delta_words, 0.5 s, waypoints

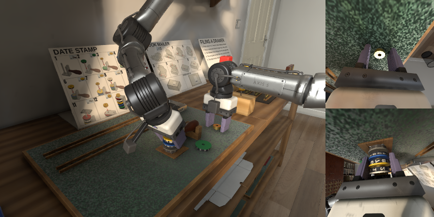R 29 279 483, 36 84 41, -75 0 66, 46. L 187 302 611, 0 100 0, 72 0 -69, 45. Base. Camera 1157, 0 37 93, 100 -1 0

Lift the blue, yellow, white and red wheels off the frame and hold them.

R up 21 tipaway 0 close 8 L right 0
